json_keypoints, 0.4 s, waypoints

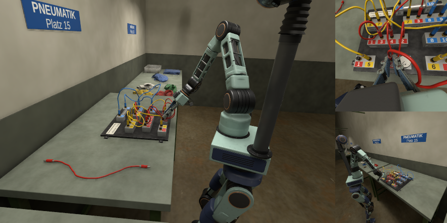R 460 -193 964, 54 35 -77, 57 -82 2, 11. Base. Camera 22 830 1445, 35 -86 -38, -92 -40 4
{"arm": {"points": [395.5, -234.8, 1056.4, 451.5, -180.3, 964.0, 468.7, -205.5, 964.6]}, "base": [0.0, 0.0, 0.000]}

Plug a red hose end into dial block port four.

{"arm": {"points": [395.6, -236.4, 1058.7, 447.1, -174.7, 966.5, 474.0, -214.1, 967.5]}, "base": [0.0, 0.1, 0.000]}
